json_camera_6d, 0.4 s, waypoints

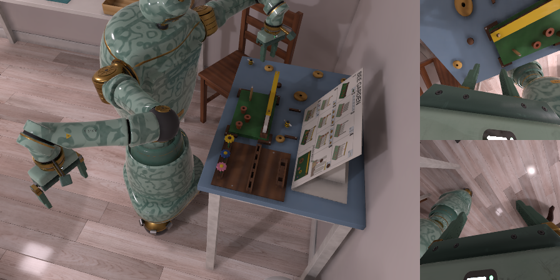R -389 130 943, -3 65 76, -59 60 -53, 110. L 235 -342 1422, -2 65 76, -81 44 -39, 45. Base. Camera 1038, 3 -65 -76
{"right": {"position": [-0.389, 0.130, 0.943], "rotation": [0.805, 0.465, -0.369, -0.593, 0.603, -0.534], "gripper": 0.110}, "left": {"position": [0.235, -0.342, 1.422], "rotation": [0.587, 0.626, -0.514, -0.809, 0.436, -0.394], "gripper": 0.045}, "base": [0.000, 0.000, 0.000]}

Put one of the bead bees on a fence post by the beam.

{"right": {"position": [-0.389, 0.131, 0.943], "rotation": [0.805, 0.464, -0.369, -0.593, 0.602, -0.534], "gripper": 0.110}, "left": {"position": [0.236, -0.341, 1.422], "rotation": [0.587, 0.626, -0.514, -0.809, 0.435, -0.394], "gripper": 0.045}, "base": [-0.034, 0.014, 0.000]}
